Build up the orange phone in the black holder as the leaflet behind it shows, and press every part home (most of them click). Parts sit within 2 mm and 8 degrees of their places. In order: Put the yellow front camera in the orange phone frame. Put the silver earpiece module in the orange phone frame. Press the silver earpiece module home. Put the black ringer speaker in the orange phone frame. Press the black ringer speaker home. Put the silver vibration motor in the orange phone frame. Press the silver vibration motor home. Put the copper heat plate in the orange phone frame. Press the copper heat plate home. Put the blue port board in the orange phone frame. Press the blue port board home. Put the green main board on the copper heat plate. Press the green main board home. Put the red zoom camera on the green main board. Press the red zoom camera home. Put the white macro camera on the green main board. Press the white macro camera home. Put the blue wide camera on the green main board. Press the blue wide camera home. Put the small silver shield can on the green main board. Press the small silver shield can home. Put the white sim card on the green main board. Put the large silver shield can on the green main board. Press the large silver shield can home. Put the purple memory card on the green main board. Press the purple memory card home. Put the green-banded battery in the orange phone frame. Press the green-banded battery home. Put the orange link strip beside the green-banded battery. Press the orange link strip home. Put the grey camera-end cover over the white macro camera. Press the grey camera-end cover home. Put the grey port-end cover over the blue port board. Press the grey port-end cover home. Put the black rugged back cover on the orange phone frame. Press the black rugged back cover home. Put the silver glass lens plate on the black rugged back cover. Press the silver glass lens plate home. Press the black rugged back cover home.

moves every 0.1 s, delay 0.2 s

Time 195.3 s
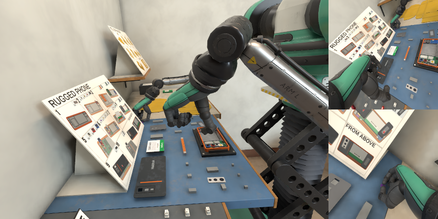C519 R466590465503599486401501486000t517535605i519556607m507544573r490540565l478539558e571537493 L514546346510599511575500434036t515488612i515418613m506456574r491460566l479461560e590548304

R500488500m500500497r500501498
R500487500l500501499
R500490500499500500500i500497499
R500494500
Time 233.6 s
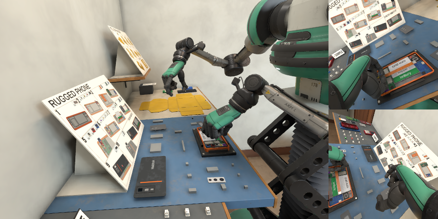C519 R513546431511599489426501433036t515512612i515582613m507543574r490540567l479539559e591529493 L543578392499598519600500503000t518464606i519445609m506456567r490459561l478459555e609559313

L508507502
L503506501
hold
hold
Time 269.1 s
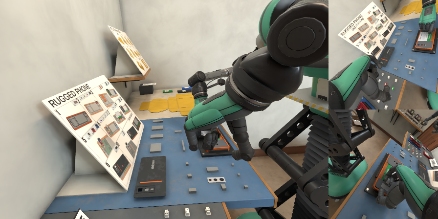C519 R544584421510599505505504400014t518526606i517566608m506544568r490541560l479540554e604530488 L523546323510599511575500434036t515488612i515418613m506457574r490460566l478460559e602531261

hold
hold
R499500500
R499500501500500501500t498502499
hold
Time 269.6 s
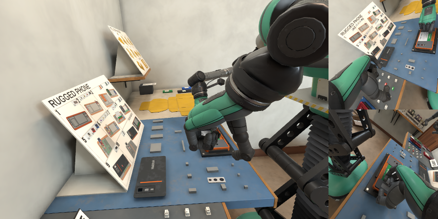C519 R544584421510599505506504400014t518526607i517566608m506544568r490541560l479540554e604530487 L523546323510599511575500434036t515488612i515418613m506457574r490460566l478460559e602531261

hold
hold
Rt500501499i500498499
Rt501500500i500499500
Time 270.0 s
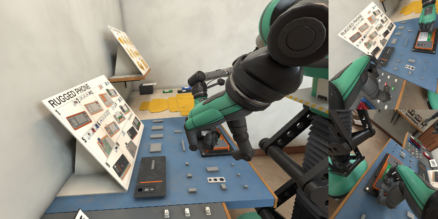C519 R544584421509599505506504400014t517526607i517566608m506544568r490541560l479540554e604530488 L523546323510599511575500434036t515488612i515418613m507457574r490460566l478460559e602531261

Rt500499500i500501500
Rt500498500i500502500
Rt499497500i500503500
Ri500503500m500500503r500500502l500500502
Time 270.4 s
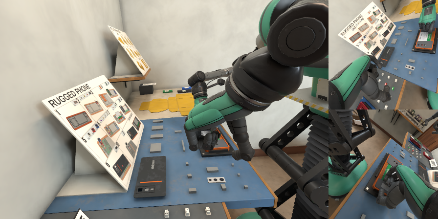C519 R544584421509599505506504400015t518525607i517567608m506544568r490541560l479540554e604530488 L523546323510599511575500434036t515488612i515418613m506457574r490460566l478460559e602531261

Rm500500504r500499503l500499503
Rm500500505l500498503
R500499499r500500502l500499503
R500497499r500500502
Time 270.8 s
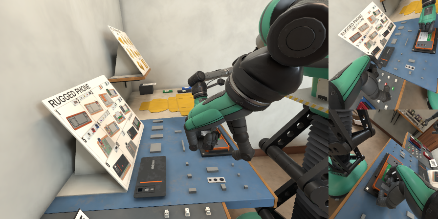C519 R544584421509599505506504400019t517523607i517570608m506543572r490540563l479539557e604530488 L523546323510599511575500434036t515488612i515418613m506457574r490460566l478460559e602531261

R500494500t500501500m500500501r500500502
R500492501i500500499r500500502
R501493500
hold
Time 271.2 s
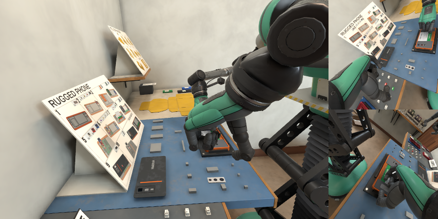C519 R544582421509599505506504400018t517524607i517570608m506543574r490540565l478539559e604530488 L523546323510599511575500434036t515488612i515418613m507457574r490460566l478460559e602531261

hold
hold
R505499508502500502500t499494500i499506500
R511498515504499504500t498489504i498511504
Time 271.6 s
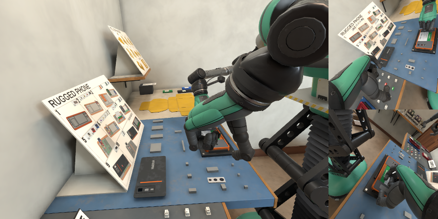C519 R544581421509599505506504400018t517524607i517570607m506543574r490540566l478539559e604529488 L523546323510599511575500434036t515488612i515418613m507457574r490460566l478460559e602531261

R514497518505499505500t498489505i498510505
R514498516505500505500t499493504i499506504
R511500513505500504500
R507502508504500503500
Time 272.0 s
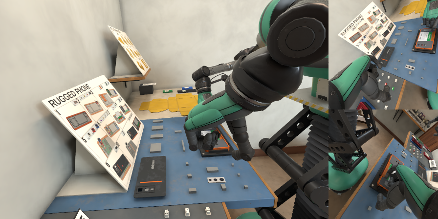C519 R549580428502599511506511401035t515513611i515581612m506543574r490540566l478539559e609520494 L523546323510599511575500434036t515488612i515418613m506457574r490460566l478460559e602531261

R503502504
hold
hold
hold
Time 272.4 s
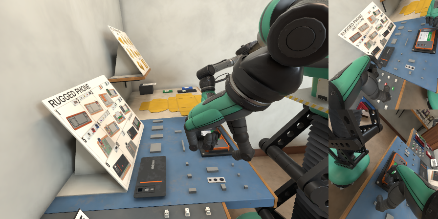C519 R550581430500599514506514401036t515512612i515582613m506543574r490540566l478539559e611516496 L523546323510599511575500434036t515488612i515418613m506457574r490460566l478460559e602531261

hold
R500500500
R500501500
hold
R500501500
hold
R499501500
hold
R498501500
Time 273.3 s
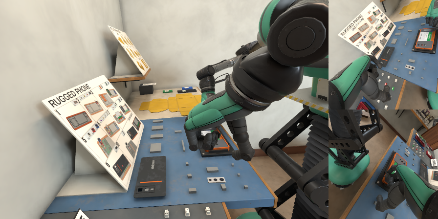C519 R550581430500599514506514401036t515512612i515581612m506543574r490540566l478539559e611517496 L523546323510599511575500434036t515488612i515418613m506457574r490460566l478460559e602531261

hold
Ri499501501
hold
Ri499502501
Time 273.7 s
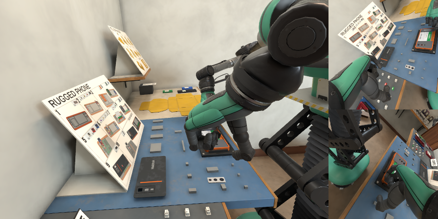C519 R550581430500599514506514401035t515512612i515581612m506543574r490540566l478539559e611517496 L523546323510599511575500434036t515488612i515418613m506457574r490460566l478460559e602531261

Ri499502501
hold
R499500500
R499497500i499503501
R498494500
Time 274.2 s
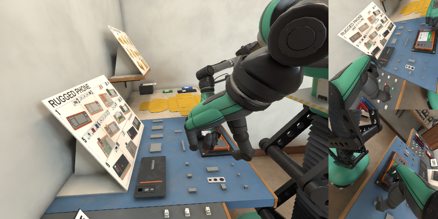C519 R550581430500599514506514401035t515512612i515581613m506543574r490540566l478539559e611518496 L523546323510599511575500434036t515488612i515418613m506457574r490460566l478460559e602531261

R496489500i500501500
R495490500i501499499
R497494500
hold
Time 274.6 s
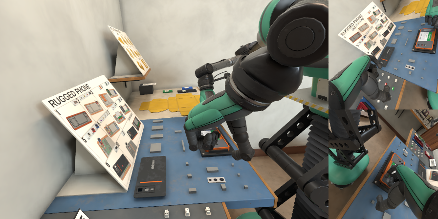C519 R548578430500599514506514401036t515512612i515583613m506543574r490540566l478539559e609517496 L523546323510599511576500434036t515488612i515418613m506457574r490460566l478460559e602531261

hold
R492499500
R484500499500499500500
R481501499
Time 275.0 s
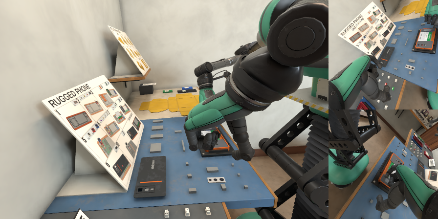C519 R547577430500599514506514401036t515512612i515582612m506543574r490540566l478539559e609518495 L523546323510599511575500434036t515488612i515418613m506457574r490460566l478460559e602531261

R483503499
R489506500
R496508500
R499506500
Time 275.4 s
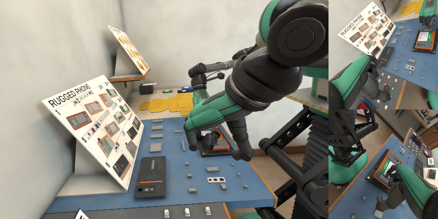C519 R540579429500599514507514401036t515512612i515582612m506543574r490540566l478539559e604524492 L522546323510599511576500434036t515488612i515418613m506457574r490460566l478460559e602531261

hold
R500500500
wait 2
R500503500
R500505500
